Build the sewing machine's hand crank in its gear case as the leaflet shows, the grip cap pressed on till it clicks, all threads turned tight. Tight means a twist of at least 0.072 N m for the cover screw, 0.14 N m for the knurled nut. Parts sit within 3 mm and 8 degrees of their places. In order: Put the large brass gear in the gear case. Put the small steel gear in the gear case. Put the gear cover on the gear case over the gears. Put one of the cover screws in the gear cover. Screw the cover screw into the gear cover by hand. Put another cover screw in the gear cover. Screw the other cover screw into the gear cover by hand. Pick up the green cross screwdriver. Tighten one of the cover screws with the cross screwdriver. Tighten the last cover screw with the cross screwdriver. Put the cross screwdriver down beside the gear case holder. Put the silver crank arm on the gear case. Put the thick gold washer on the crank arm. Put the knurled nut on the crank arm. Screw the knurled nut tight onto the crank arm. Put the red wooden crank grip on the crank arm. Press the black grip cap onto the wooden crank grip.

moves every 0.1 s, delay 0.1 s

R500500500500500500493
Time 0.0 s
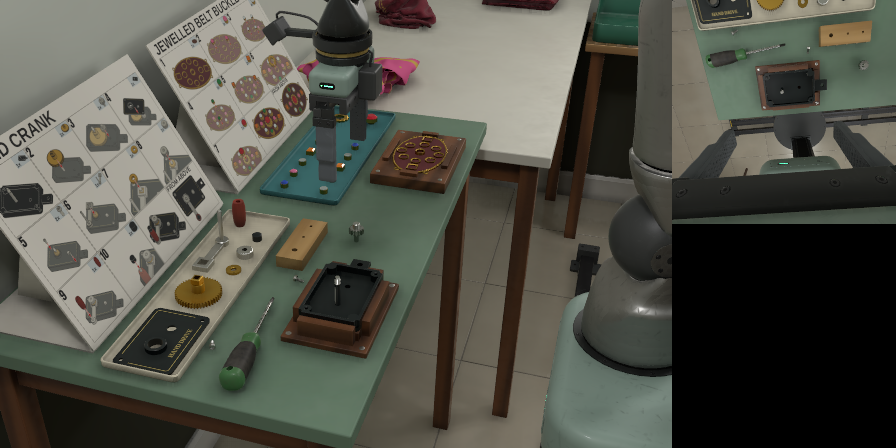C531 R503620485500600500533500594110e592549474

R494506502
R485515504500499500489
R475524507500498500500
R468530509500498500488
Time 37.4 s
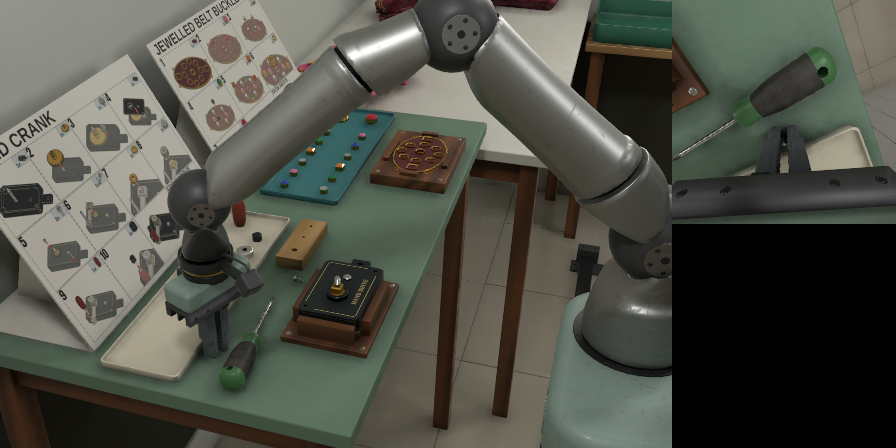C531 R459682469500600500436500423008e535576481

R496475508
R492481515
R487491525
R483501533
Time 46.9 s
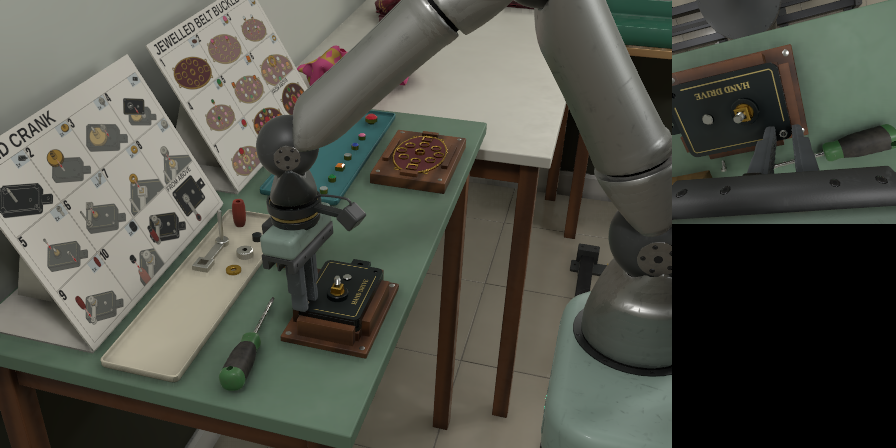C531 R490672479503600498454500411018e560558483

hold
hold
hold
hold
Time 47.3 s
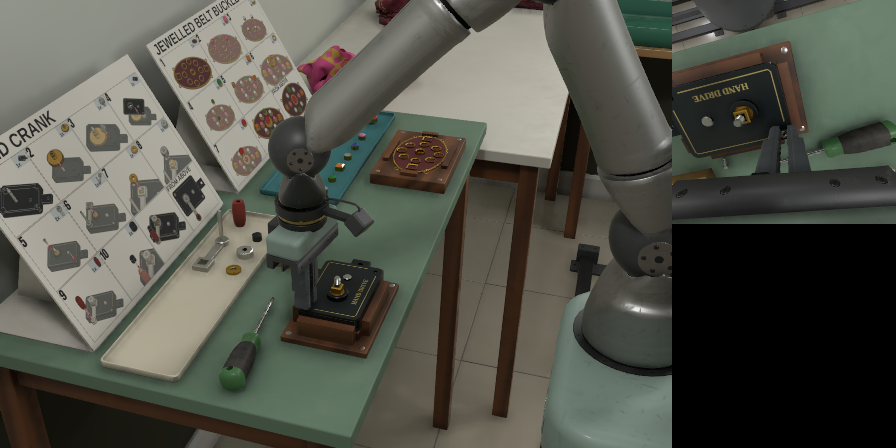C531 R490672479500600499454499411008e561558482

hold
R500501500501525500500
R500501500501550500500
R500501501500557500500e499500486
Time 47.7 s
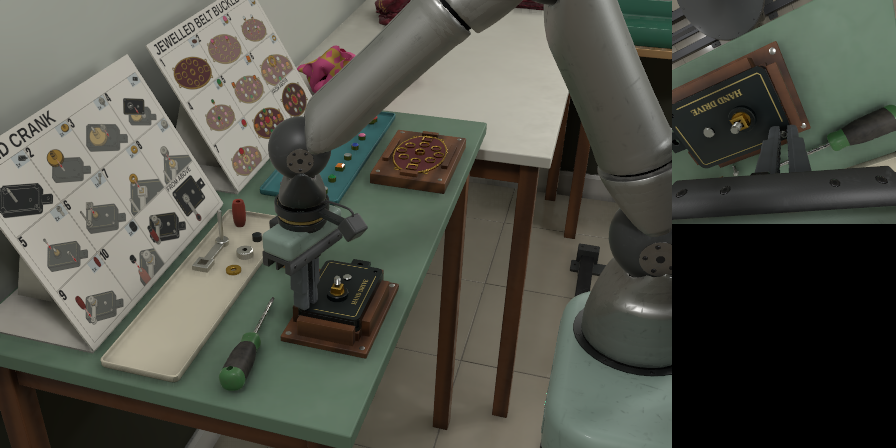C531 R490672479500600500424500435008e561558480

R500501501500557500500
R500501500500558499500
R500501500500558499500
R500501500501558500500
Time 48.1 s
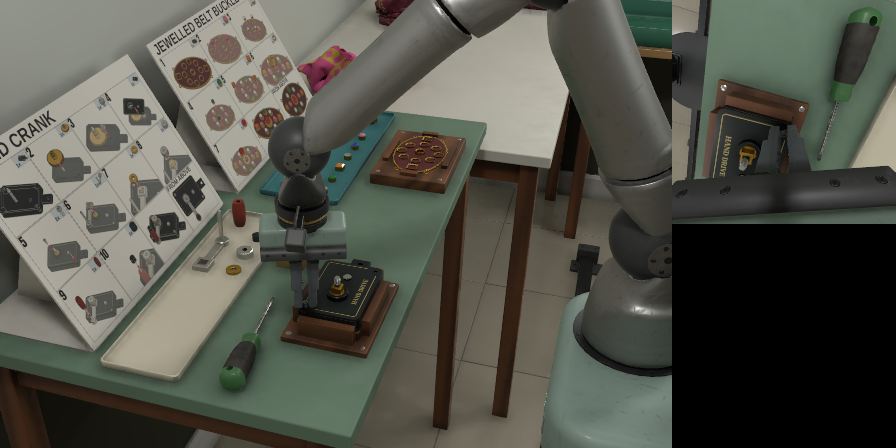C531 R490672479500600499402500519008e561558475

R500501501501558500500
R500501501500558500500
R500501500500558500500
R500501500500558500500
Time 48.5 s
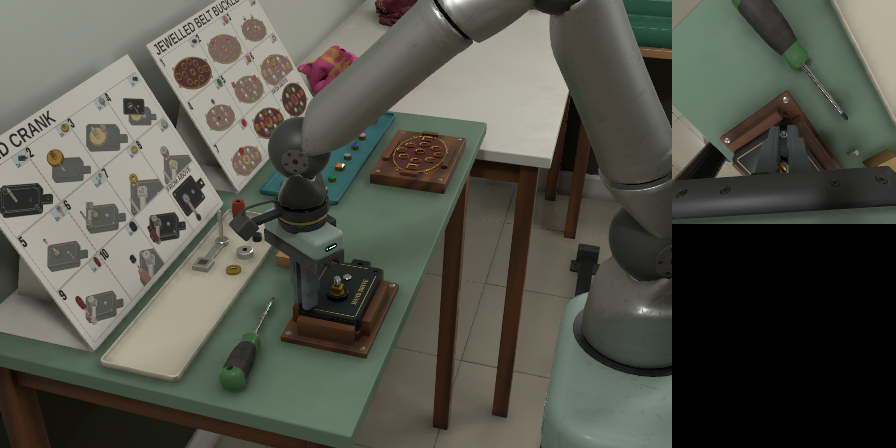C531 R490672479500600500454500589008e561558471

R500501500500557500500
R500501500500558500500e498502486
R500501500500558500500
R500501500500557500500
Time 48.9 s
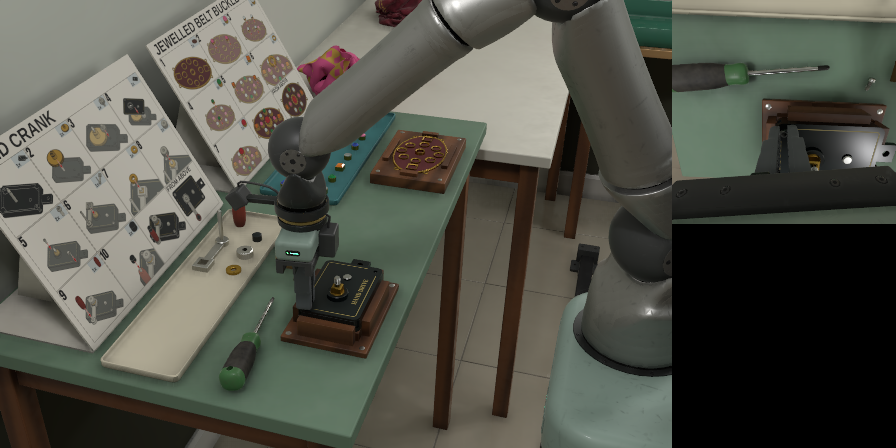C531 R490672479500600500540500592008e560558465

R500501500500558500500
R500501500500558500500
R500501500500558500500
R500501500500558500500e497504483
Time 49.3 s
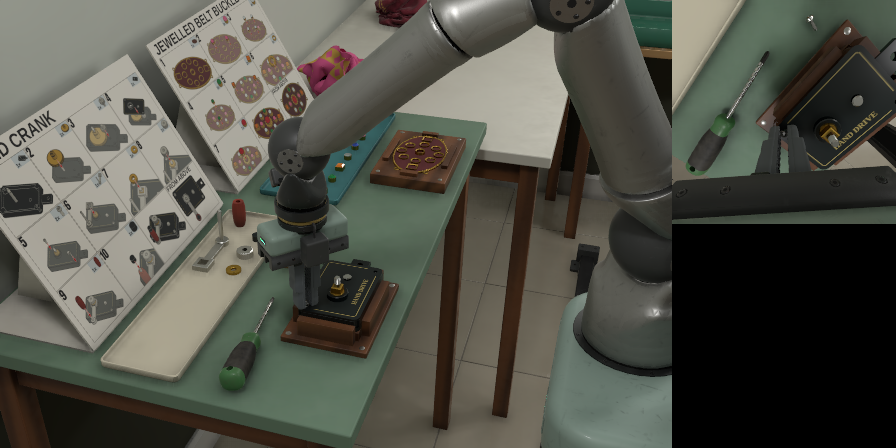C531 R490672479500600500597500525008e560559460

R500501500500558500500
R500501500500557500500
R500501500500557500500
R500501500500558500500
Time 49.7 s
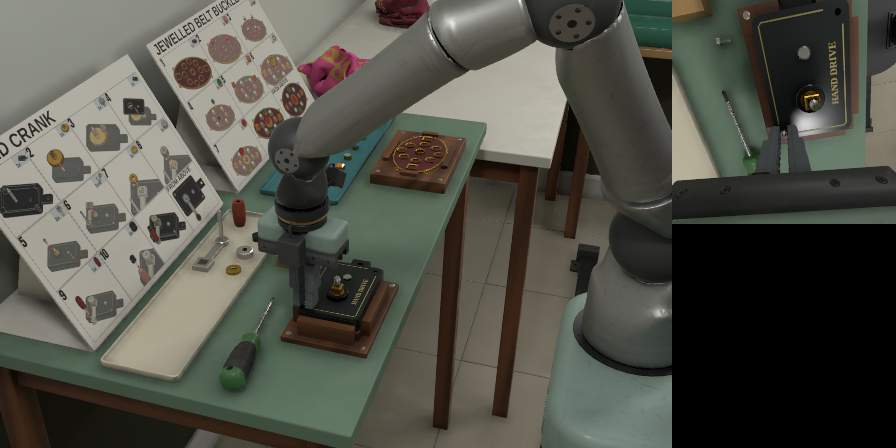C531 R490672479500600500580500440008e559561452

R500501500500554500510
R500501500500533500508
R500501500500507500500
R500500501500476500500
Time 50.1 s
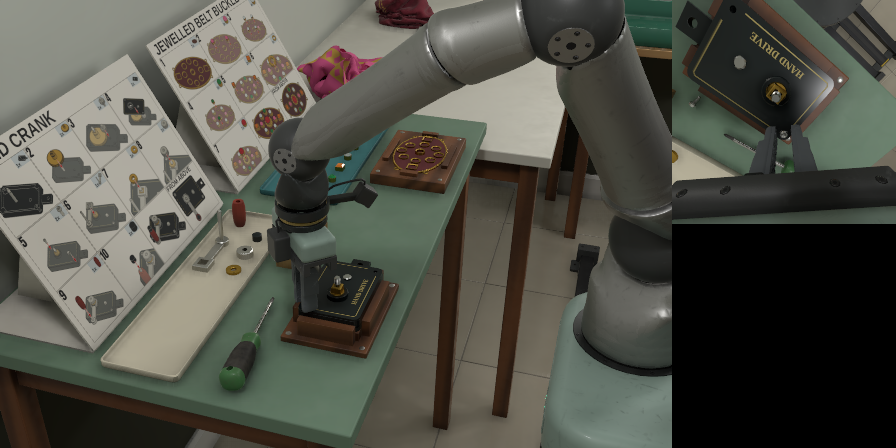C531 R490672479500600499542500409016e558563448

R500500500500452500500e502496513
R500500500500444500500
R500500500500442500500
R500499501500442500500
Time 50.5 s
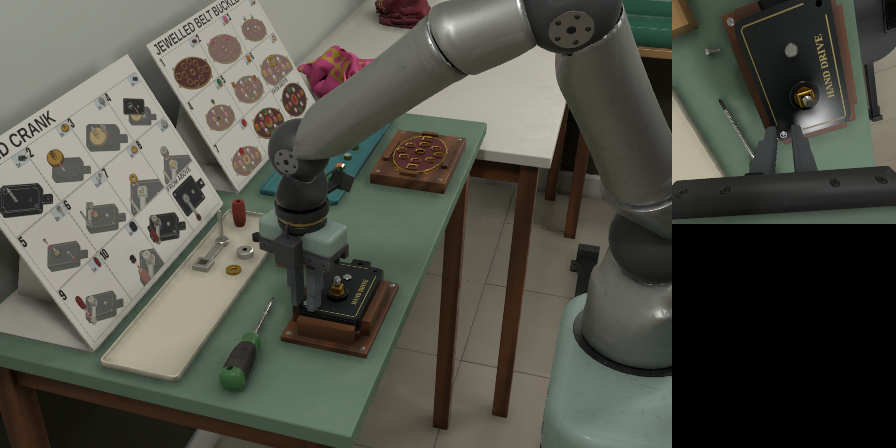C531 R490672479500600500595500468016e559561455

R500500500500443500500
R500500499500442500500
R500500500500442500500
R500500500500443500500
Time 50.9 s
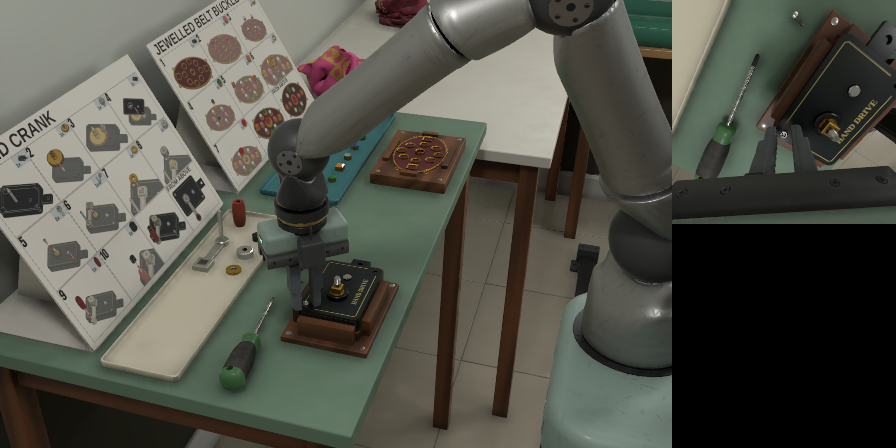C531 R490672479500600500584500554016e560559462

R500500500500443500500
R500500500499442500500
R500500500499442500500
R500500500500442500500e500499508
